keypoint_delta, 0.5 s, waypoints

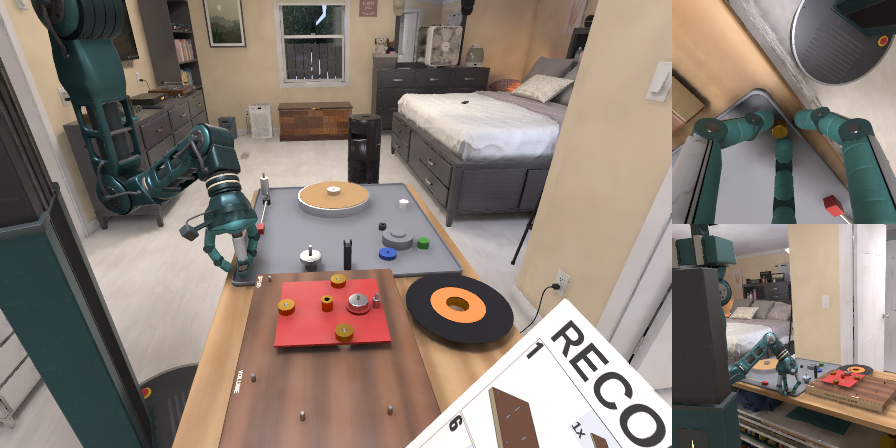R -200 403 585, 0 100 1, -48 -1 88, 25, tips 0 -21 152, 18 11 152, -18 11 152. Base. Camera 423, 0 47 88, 100 1 0

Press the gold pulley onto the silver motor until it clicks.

R500500500489501521512501479t500508500i493497500m504498500 B500500500
